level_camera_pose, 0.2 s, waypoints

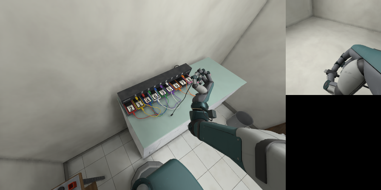R 224 306 340, -48 -53 70, 82 0 57, 1, tips 20 35 107, 18 57 107, 6 45 63. Base. Head 60 55. Camera 784, 0 82 57, 100 0 0
R556576335452447570582500557001t500500500i500500500m500500500 B500500500 E500500

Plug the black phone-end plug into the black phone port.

R560580338453449572584500554000t500519487i504483488
